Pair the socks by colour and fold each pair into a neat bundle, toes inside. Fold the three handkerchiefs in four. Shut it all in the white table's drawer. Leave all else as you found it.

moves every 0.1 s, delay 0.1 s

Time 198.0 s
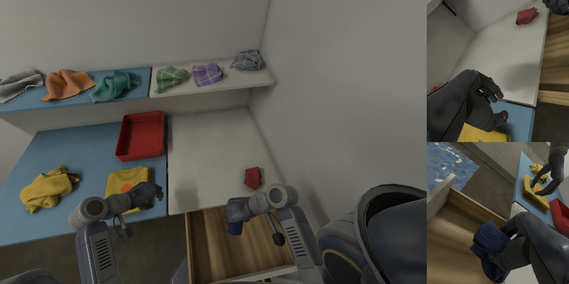C552 R520665284500600500400500494013t516532625i521560626m504558625r488553622l473554610e563623217 L443659301506600507436509424023t515472624i521434625m504434625r488434621l472432609e453630213 E490552

R505510475500496500500
R506514474500496500500
R506519474500497500500
R505523476500497500500
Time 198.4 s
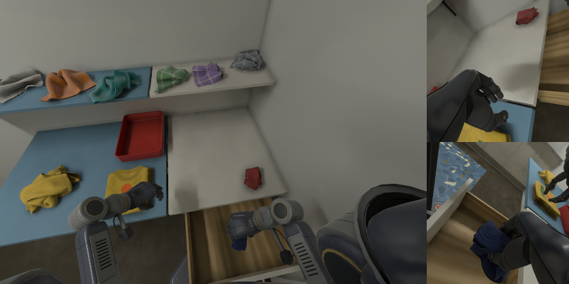C552 R523670273500600500401500488013t516532625i521560626m504558625r488553622l473554610e567616207 L443659301506600507436509424023t515472624i521434625m504434625r488434621l472432609e453630213 E490552

R504525478500497499500
R503526482500497499500
R503526486500497500500
R501527490
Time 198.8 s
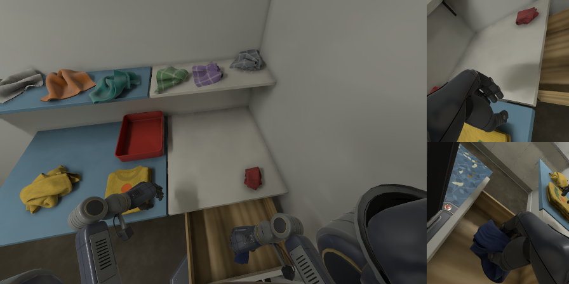C552 R525680266501600500401501484013t516532625i521560626m504558625r488553622l473554610e569610202 L443659301506600507436509424023t515472624i521434625m504434625r488434621l472432609e453630214 E490552

R499528493
R498529494
R498529495
R498530496
